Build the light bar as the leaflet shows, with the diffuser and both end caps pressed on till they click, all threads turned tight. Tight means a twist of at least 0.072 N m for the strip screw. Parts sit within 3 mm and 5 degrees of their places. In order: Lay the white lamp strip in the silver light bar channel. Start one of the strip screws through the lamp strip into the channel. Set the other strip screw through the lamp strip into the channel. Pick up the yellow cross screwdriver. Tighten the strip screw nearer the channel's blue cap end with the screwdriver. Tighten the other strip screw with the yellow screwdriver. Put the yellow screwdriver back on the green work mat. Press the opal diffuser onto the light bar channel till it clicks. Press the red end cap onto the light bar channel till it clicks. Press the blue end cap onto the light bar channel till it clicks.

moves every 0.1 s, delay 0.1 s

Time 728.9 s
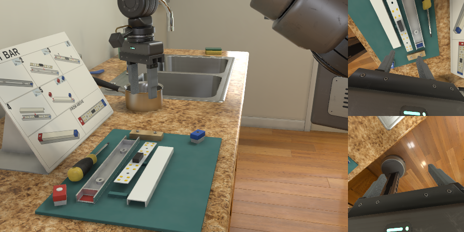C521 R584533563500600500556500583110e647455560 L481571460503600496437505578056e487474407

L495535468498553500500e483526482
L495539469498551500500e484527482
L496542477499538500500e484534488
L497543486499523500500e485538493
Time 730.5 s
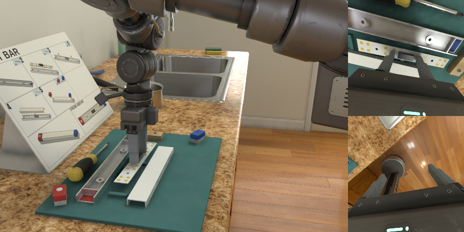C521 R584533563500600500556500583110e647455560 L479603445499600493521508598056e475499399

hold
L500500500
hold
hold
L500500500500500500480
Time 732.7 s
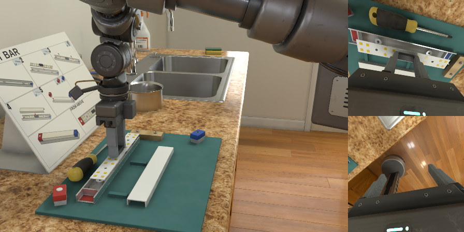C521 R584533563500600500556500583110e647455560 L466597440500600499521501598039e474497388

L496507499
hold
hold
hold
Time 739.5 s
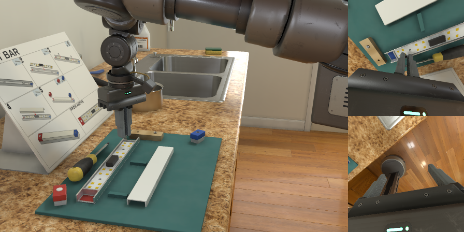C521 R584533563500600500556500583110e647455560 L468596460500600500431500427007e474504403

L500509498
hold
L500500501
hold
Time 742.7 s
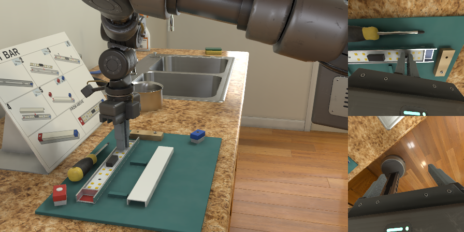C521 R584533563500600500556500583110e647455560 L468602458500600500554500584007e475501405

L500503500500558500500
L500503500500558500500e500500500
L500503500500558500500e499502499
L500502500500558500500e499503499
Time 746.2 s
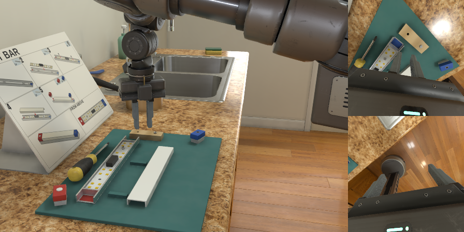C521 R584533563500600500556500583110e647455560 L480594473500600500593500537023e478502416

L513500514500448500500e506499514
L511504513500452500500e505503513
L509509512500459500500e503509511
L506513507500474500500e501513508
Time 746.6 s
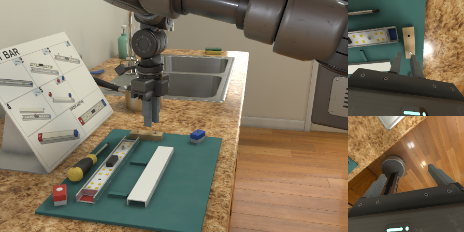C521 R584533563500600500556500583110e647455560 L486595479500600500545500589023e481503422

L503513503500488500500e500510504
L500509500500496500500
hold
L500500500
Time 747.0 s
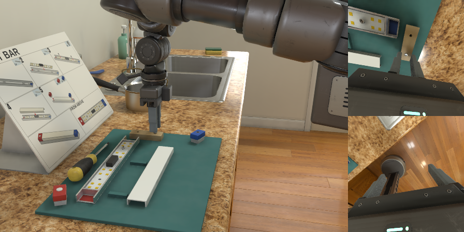C521 R584533563500600500556500583110e647455560 L487599481500600500521500598023e481507425

hold
hold
L500503500
L500507500
L500506500
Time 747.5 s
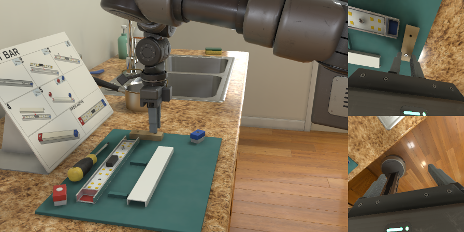C521 R584533563500600500556500583110e647455560 L487600481500600500521500598023e481507425

L500503500
hold
hold
hold
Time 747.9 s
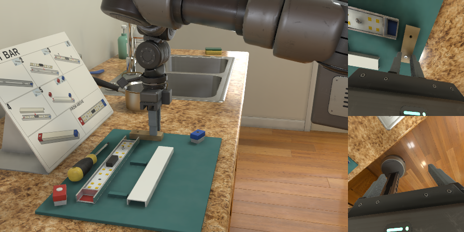C521 R584533563500600500556500583110e647455560 L487602481500600500521500598023e481509425

L501500499500500500484
hold
L500500500
hold
L500500500500500500497
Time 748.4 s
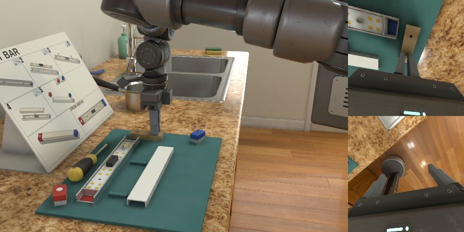C521 R584533563500600500556500583110e647455560 L487602481500600500521500598008e481509425

hold
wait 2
L500493500
L499486498500498500500
L496480491500487500500e498482489
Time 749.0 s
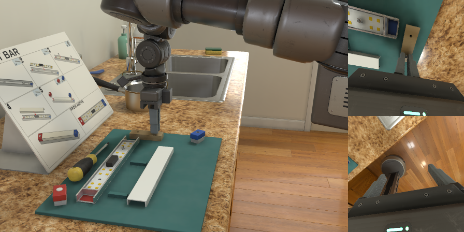C521 R584533563500600500556500583110e647455560 L487600481500600500521500598008e481508425

L492479481500474500500e495480480
L487485471500461500500e491486471
L484494464500451500500e489491465
L482500461500447499500e488498462
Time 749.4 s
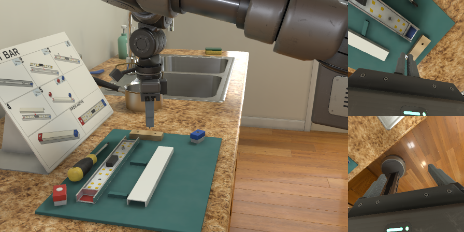C521 R584533563500600500556500583110e647455560 L483593472500600500478500598008e479501417

L482501461500446499500e488504460
L483501460500445500500e491501461
L483500461500445500500e494497462
L483499462500446500500e496499464
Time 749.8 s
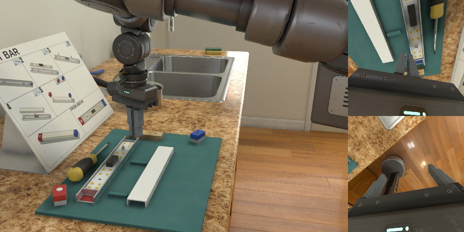C521 R584533563500600500556500583110e647455560 L476593455500600500416500553008e474501401

L483499461499447499500
L483500460499446499500e497506461
L483500461500446500500e500499463
L483501462500446500500e502497465
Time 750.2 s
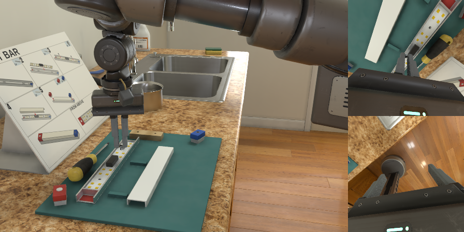C521 R584533563500600500556500583110e647455560 L468593439500600500402501479008e473502385

L483501463500447500500e503501466
L485506465499451500500
L487512471499459500500
L492515482500475500500
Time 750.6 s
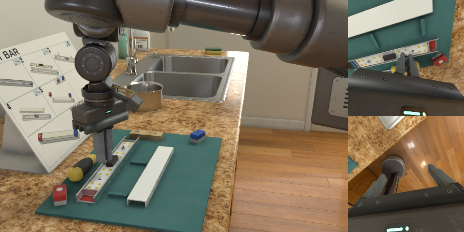C521 R584533563500600500556500583110e647455560 L462595424500600500442500419008e474503370

L496515492500489500500
L499509499500497500500
hold
hold
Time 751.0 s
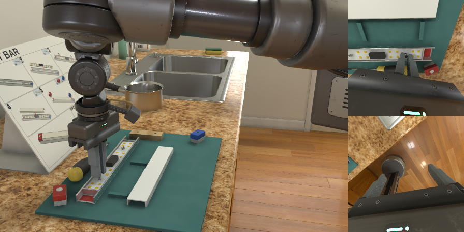C521 R584533563500600500556500583110e647455560 L460600421500600500456500410008e473507367

hold
hold
L500501500500486500500
L500502500500475500500
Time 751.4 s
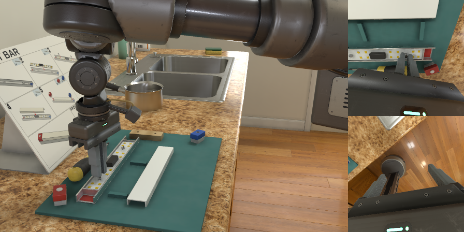C521 R584533563500600500556500583110e647455560 L460600421500600500458500409008e473507367

L500503500500480500500
L500504500
L501505500
L501506500
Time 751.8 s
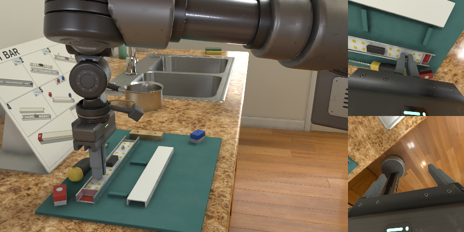C521 R584533563500600500556500583110e647455560 L460601421500600500479500402008e473509366

hold
hold
hold
L500503500500522500500e500496502
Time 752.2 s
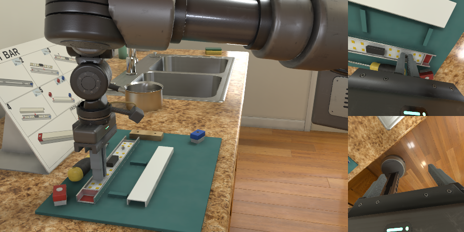C521 R584533563500600500556500583110e647455560 L460602421500600500479500402008e473510366

L500503500500544500500
L500503500500555500500
L500503500500556500500e500495502
L499503500500556500500
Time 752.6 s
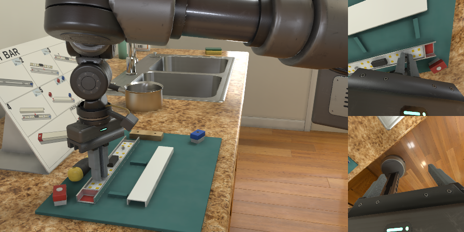C521 R584533563500600500556500583110e647455560 L460602421500600500428500430008e473508367

L499503500500556500500
L499503500500556500500e501492502
L499503500500556500500
L499503500500556500500e500501500
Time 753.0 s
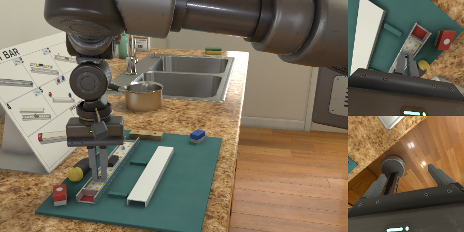C521 R584533563500600500556500583110e647455560 L460602421500600500400500502008e473505368

L499503500500556500500
L499503500500556501500
L499502500500557501500
L499502500500556500500e499504499
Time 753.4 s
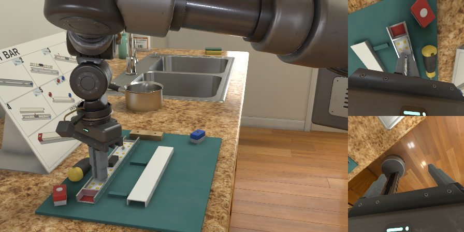C521 R584533563500600500556500583110e647455560 L460602421500600500432500573008e473505369

L499502500500555500500
L499502500501556500500
L499501500501556500500
L499501500500556501500e500502499
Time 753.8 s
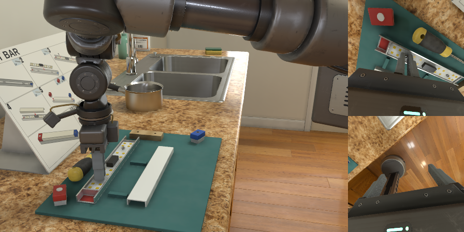C521 R584533563500600500556500583110e647455560 L460602421501600500505500600008e473505368

L499501500500552501500
L499500500500533500500
L499500500500514500500
hold
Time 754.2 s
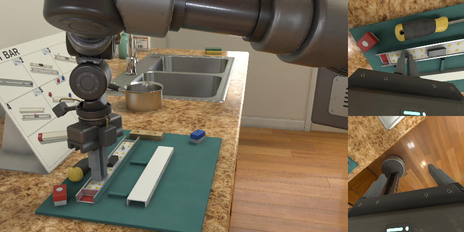C521 R584533563500600500556500583110e647455560 L460602421500600500560500580008e473505368

hold
L500500500500499500506
hold
hold
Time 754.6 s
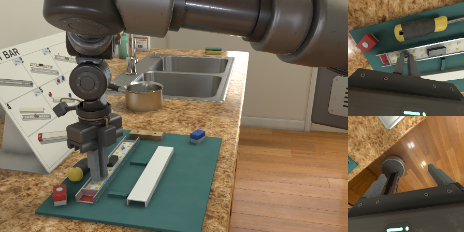C521 R584533563500600500556500583110e647455560 L460602421500600500560500580014e473505368

hold
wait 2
L500494500
L500487500500498500533
L496484502500484500500
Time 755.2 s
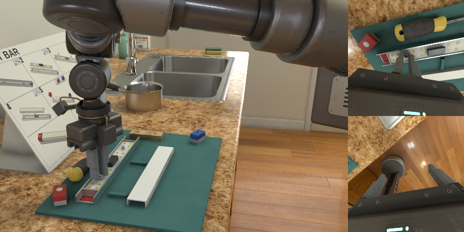C521 R584533563500600500556500583110e647455560 L460601421500600500560500580014e473504368

L493485504500468500500
L490491506500454500500e500497504
L488497507500447500500
L486499507500443500500
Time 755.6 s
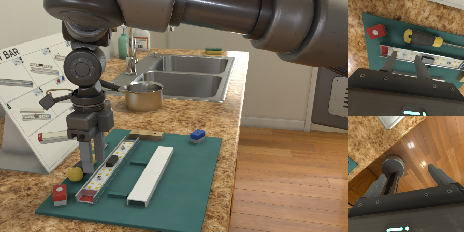C521 R584533563500600500556500583110e647455560 L457596423500600500514500599047e474502369

L486500507500441500500
L487500507500441500500
L488501507500443500500e498502512
L488501506500446500500e499496512
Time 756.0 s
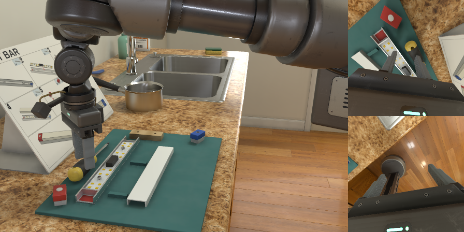C521 R584533563500600500556500583110e647455560 L451596426500600500436500576047e473506372

L489500505500452500500e499499509
L493503504500465500500
L496505502500479500500
L498504501500490500500
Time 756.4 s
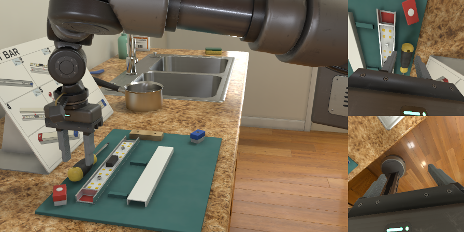C521 R584533563500600500556500583110e647455560 L448597428500600500404500527047e472506376

hold
L500500500
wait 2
L500505501
L501510501
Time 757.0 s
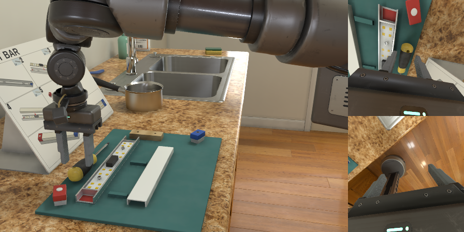C521 R584533563500600500556500583110e647455560 L447597428500600500402500521047e472507377

L501513501
L500513501
L500513500
L500512500
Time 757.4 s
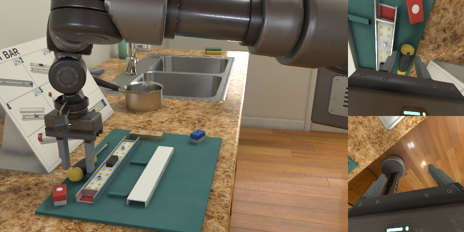C521 R584533563500600500556500583110e647455560 L447602428500600500402500521047e472510378

L500508500
L500504500
hold
hold
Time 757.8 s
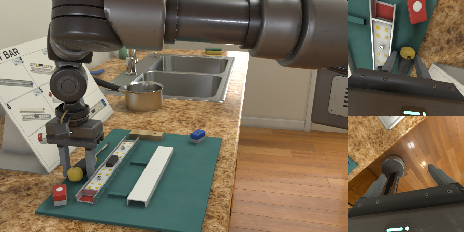C521 R584533563500600500556500583110e647455560 L447606428500600500402500521047e471512378

L500500500500500500460
L500500500500500500460
L500500500500500500460
L500499500500500500460
hold
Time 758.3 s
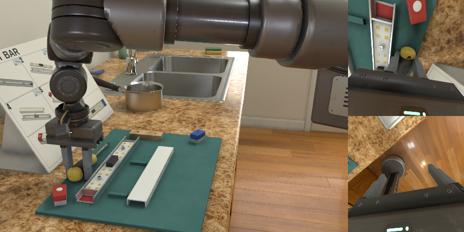C521 R584533563500600500556500583110e647455560 L447606428500600500402500521032e471512378

hold
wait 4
L500489499
L502477500499500501500
L513467504494500502500e503472515
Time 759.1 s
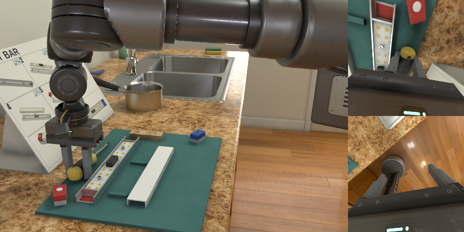C521 R584533563500600500556500583110e647455560 L447604428500600500402500521032e471512378

L525463509487500503500e507456536
L534461513480500504500e513448557
L539462514477500504500e521449570
L541464514476500504500e531451578
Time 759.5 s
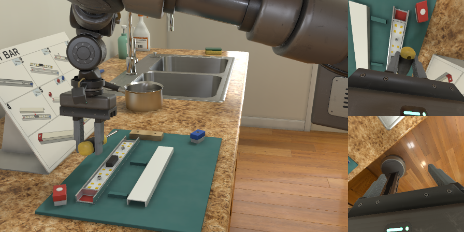C521 R584533563500600500556500583110e647455560 L456590431496599484402499521032e474496390

L540467513476499504500e540458580
L537475511478499505500e541473574
L531486510482500504500e537488561
L519502508489500502500e525499543
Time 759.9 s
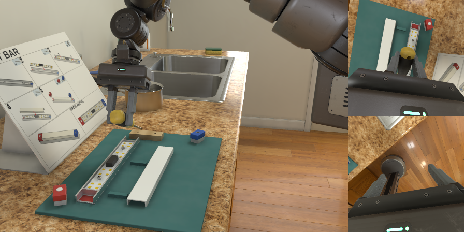C521 R584533563500600500556500583110e647455560 L472577437490588453402500521032e489479421

L507514507e511508524
L501515505
L501509506
L502498509504500499500
